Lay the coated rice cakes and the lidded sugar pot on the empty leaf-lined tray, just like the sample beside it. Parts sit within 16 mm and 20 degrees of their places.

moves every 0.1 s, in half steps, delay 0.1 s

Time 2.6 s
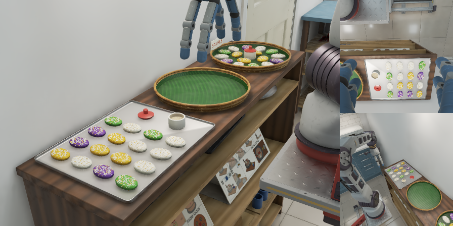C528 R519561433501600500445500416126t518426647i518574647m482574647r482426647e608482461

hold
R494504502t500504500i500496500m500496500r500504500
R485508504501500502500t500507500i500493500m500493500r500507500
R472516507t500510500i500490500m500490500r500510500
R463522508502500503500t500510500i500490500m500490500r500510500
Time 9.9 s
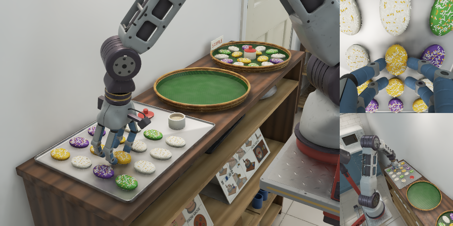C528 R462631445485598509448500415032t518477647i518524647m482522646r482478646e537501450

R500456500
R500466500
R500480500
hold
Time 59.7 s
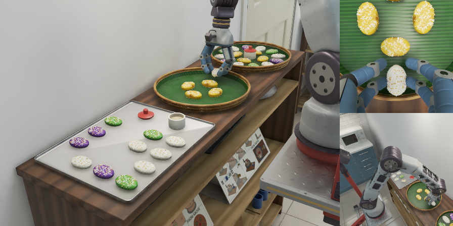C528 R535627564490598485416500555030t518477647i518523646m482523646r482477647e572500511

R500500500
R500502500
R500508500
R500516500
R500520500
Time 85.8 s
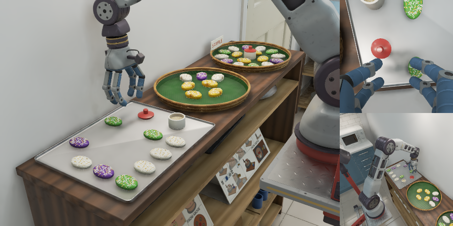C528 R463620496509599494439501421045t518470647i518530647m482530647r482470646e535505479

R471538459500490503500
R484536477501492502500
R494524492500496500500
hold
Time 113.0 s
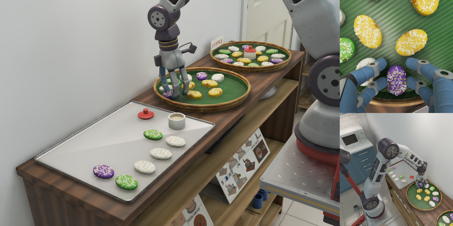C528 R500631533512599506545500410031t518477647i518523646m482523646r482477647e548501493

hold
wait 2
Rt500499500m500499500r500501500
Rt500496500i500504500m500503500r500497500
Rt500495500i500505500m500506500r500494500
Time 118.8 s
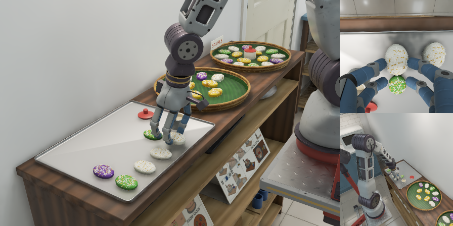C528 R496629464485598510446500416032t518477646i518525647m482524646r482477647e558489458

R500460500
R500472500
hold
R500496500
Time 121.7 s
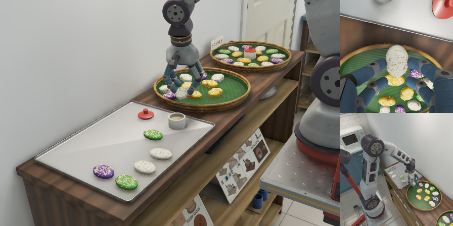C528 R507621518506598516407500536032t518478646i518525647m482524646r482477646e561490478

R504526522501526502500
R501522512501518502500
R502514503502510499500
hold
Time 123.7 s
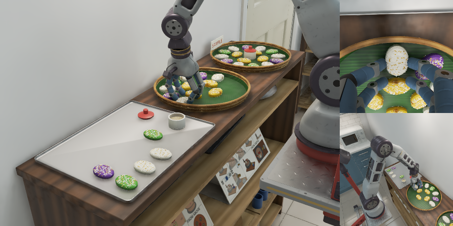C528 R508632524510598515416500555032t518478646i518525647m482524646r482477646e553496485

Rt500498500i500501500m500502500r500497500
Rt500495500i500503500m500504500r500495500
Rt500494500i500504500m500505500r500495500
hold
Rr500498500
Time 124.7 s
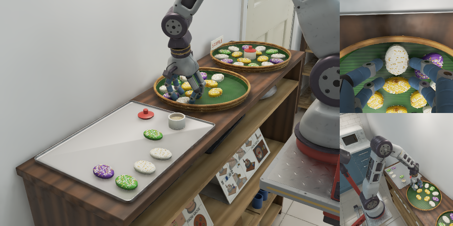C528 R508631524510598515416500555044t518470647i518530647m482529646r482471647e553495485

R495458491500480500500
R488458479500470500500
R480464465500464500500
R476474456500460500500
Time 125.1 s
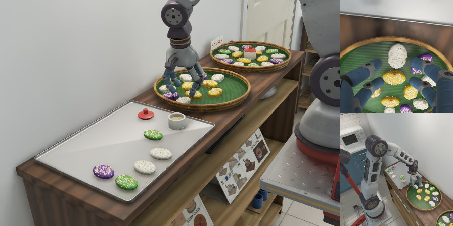C528 R506623521507598517409500541046t518469647i518531647m482530646r482470647e558492480

R475482451500458500500
R472488451500458500500
R472492448500460500500
R471496449500460500500
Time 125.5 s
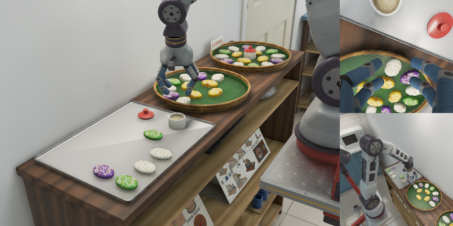C528 R501619511502598518401500513046t518469647i518531647m482530646r482470647e561490474

R472496448500458500500
R471498449500458500500
R472500448500460500500
R471500449498460501500
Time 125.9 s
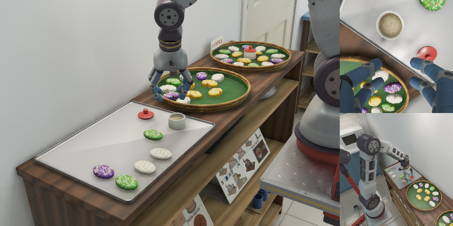C528 R495619500497598519401500484046t518469647i518531647m482530646r482470647e561489470

R472500448497460500500
R471502449499460498500
R471504449500458500500
R471506449500458500500
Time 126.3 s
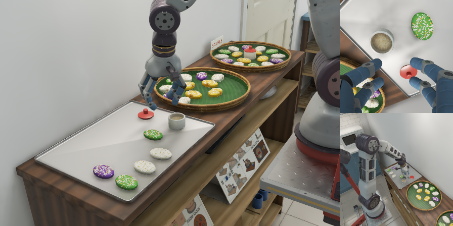C528 R490619489493598516410501456046t518469647i518531647m482530646r482470647e560489466

R473508450500460500500
R472514451500460500500
R473518453498460501500
R476526460498462501500
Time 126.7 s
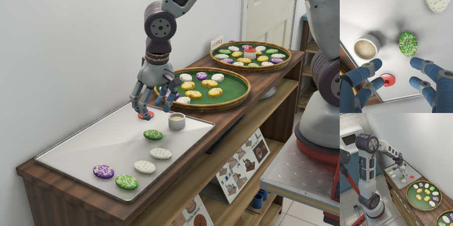C528 R484621479488598514426501432046t518469647i518531647m482530646r482470647e557490463

R484528470500466500500
R491526482500474500500
R495522491500480500500
R499512498
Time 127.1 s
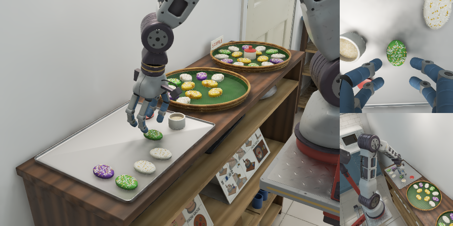C528 R481626473485598511443500418046t518469647i518531647m482530646r482470647e552492462

hold
hold
R500510500500502500500
R502518499500506500500
R502522499
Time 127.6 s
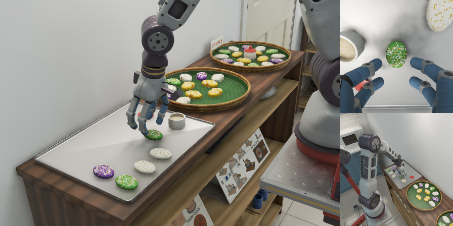C528 R481628473485598510445500416046t518469647i518531647m482530646r482470647e550493462

R500518500
R498516501
R500512500
hold
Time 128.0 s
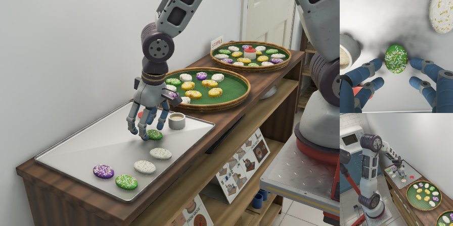C528 R481632473485598511443500418046t518469647i518531647m482530646r482470647e547494462

R500502500
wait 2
Rt500503500i500496500m500497500r500503500
R500500500t500505500i500495500m500495500r500505500
Rt500505500i500495500r500505500
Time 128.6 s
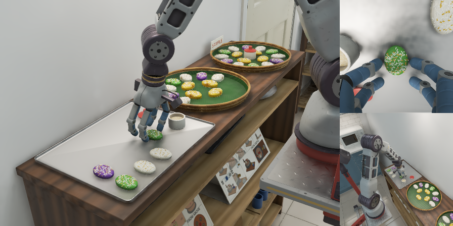C528 R481633473485598511443500418043t518471647i518529647m482529646r482471647e547495462

Rt500505500i500495500m500495500r500505500
Rt500501500i500498500m500499500r500502500
Rt500501500i500497500m500499500r500502500
Rt500501500i500497499m500499500
hold
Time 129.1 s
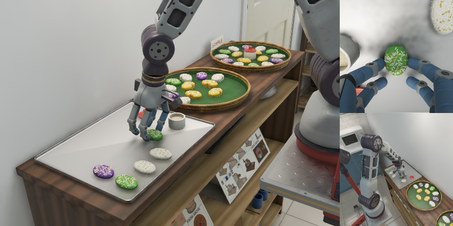C528 R481633473485598511443500418035t518475647i518525647m482525646r482476647e547495462

Rr500501500
R500498500t500502500m500499500
R500488500i500498500
R500476500m500499500r500501500
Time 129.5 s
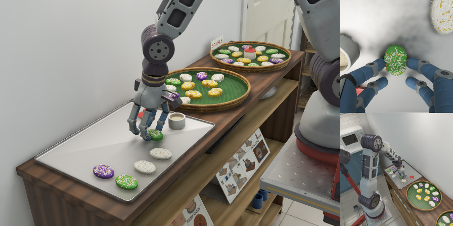C528 R481633473485598511443500418033t518476647i518524646m482524646r482477646e547495462

R500464500m500499500
R500458500i500497500r500501500
R500456500m500499500
R500464500t500502499r500501500
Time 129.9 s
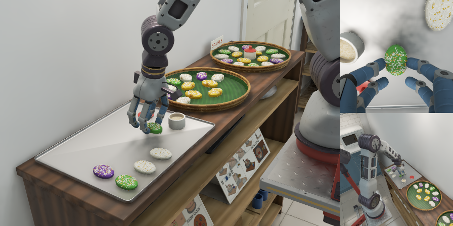C528 R481626473485598511443500418032t518476647i518524647m482523646r482478646e552492462

R500480500
R500494500
hold
hold
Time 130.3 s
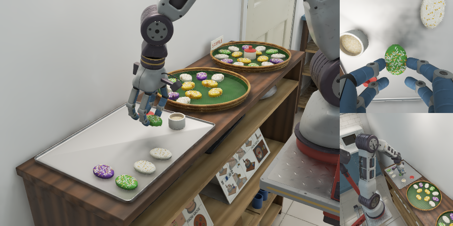C528 R481621473485598511443500418031t518477646i518523647m482522646r482479646e555491462

R509494508500508500500
R519488521500518500500
R531486537498528501500
R540492548500534500500
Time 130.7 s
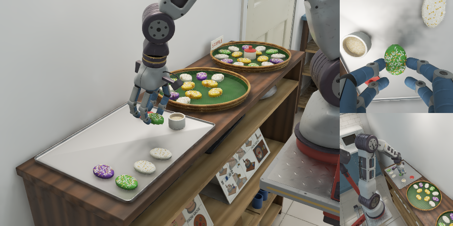C528 R483620475486598511439500421030t518477646i518523647m482522646r482479646e557490462

R549494556500536500500
R555498561500538500500
R558498564500538500500
R555500564500538500500
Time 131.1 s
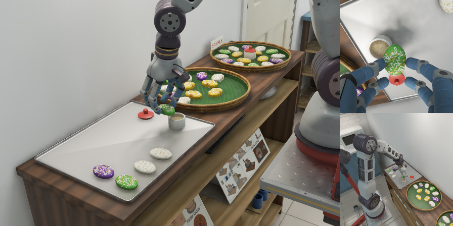C528 R492619486489598514421500439030t518477646i518523647m482522646r482479646e563488465

R555500564502536499500
R555500564502536499500
R556500565500538500500
R556504565500538500500t500501500
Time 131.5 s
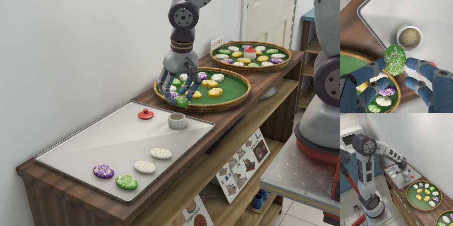C528 R503619499493598517408500461030t518477646i518523647m482522646r482479646e568487468

R555508564502536499500
R552512561502536499500
R547520554500534500500
R540528545500530500500
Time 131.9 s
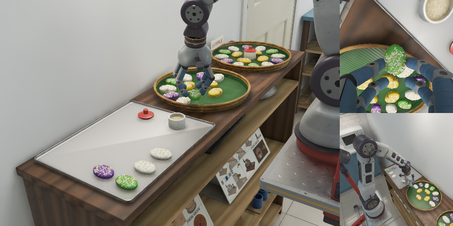C528 R514620513497598518401500486031t518476647i518523647m482522646r482479646e571486473

R525532529502524499500
R512528516502518499500i500499499
R504516505
R501506502500504500500
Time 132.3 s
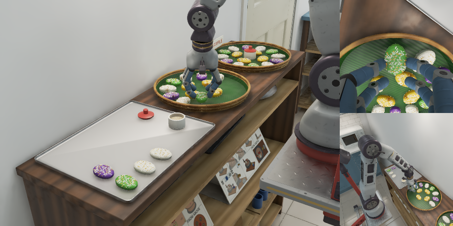C528 R520626519501598518400500504031t518476647i518523647m482522646r482479646e567488478

hold
Ri500498500
Rt500502500
R500502500
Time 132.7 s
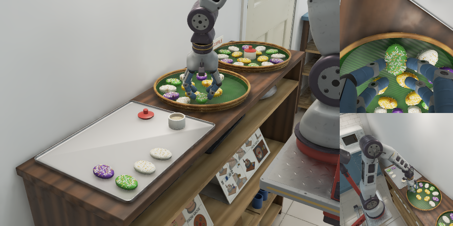C528 R520627520501598518400500506031t518477647i518523646m482522646r482479646e567488478

R499510498
R500518497
R500520497
R500518500
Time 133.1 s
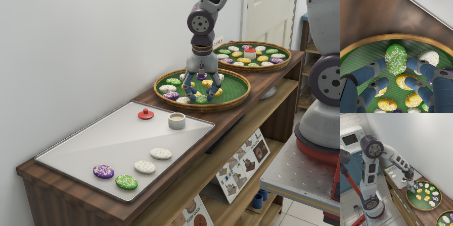C528 R520629519501598518400500506030t518477647i518523647m482522646r482479646e565489479

R500514500
R500510500
hold
R500502500
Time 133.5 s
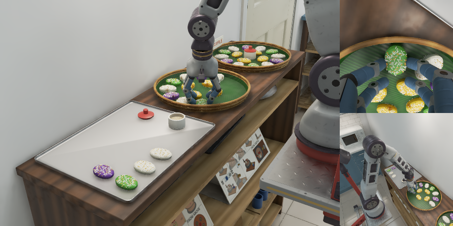C528 R520632519501598518400500506030t518477647i518523647m482522646r482479646e563490480

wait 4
Rt500499499i500500499m500502500r500498500
Rt500496500i500503500m500505501r500495501
Rt500495500i500505500m500506500r500493500
Rt500496500i500505500m500505500
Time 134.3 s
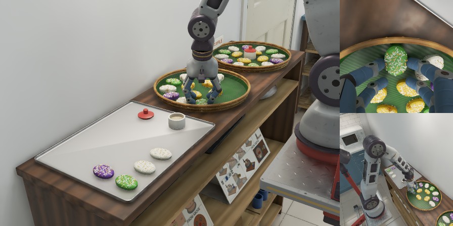C528 R520632519501598518400500506035t518475647i518525647m482525647r482476647e563490481

Ri500503500
hold
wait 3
R500482500t500498500i500502500m500502500r500498500
R498462497500498500500
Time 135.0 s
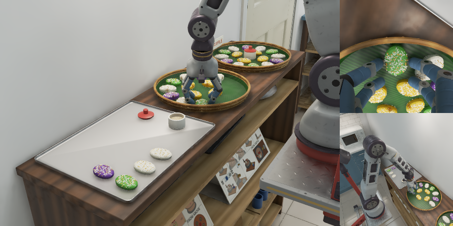C528 R520632519501598518400500506041t518471647i518529647m482529646r482472646e563490481

R488446479500492500500
R476446456499484498500
R464456431497474500500
R454472414497468500500
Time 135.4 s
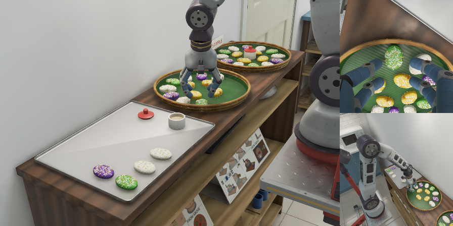C528 R518623515500598518400500501045t518470647i518530647m482530646r482470646e569487474

R451486404497466500500
R449494403498466501500
R448498404498464501500
R448500404497464500500
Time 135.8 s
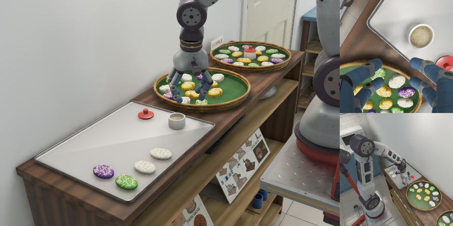C528 R508619496496599517403500478045t518469647i518530647m482530646r482470646e571486467

R448500404497466500500
R449502403497466500500
R449500403497466500500
R449502405497466500500
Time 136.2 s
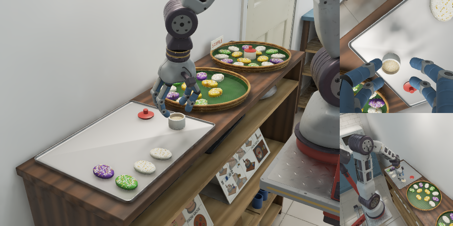C528 R498618476493599515411500454045t518469647i518530647m482530646r482470646e566487461

R449500405497464500500
R448502404497464500500
R449506403497466500500
R450512407497466500500
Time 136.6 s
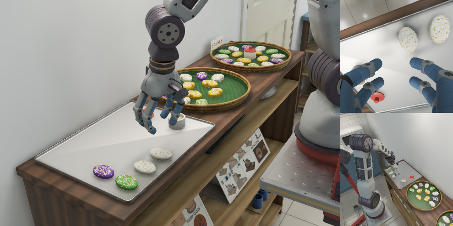C528 R488619457490599512425500434045t518469647i518530647m482530646r482470646e560489455

R456522418497468500500
R463530433499472498500
R476536456499478498500
R488536474497484500500
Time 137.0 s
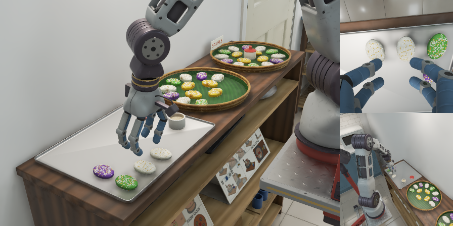C528 R479623439489599508442501419045t518469647i518530647m482530646r482470646e551493448

R495522491498490501500
hold
hold
hold
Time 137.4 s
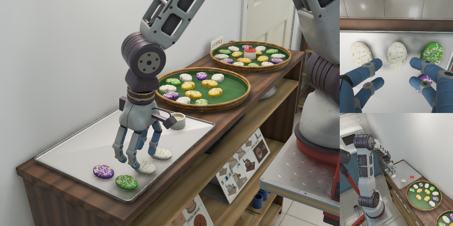C528 R478628436489599507448500414045t518469647i518530647m482530646r482470646e547495447

R500510500500508500500
R500518500500514500500
R499522498
R500520500
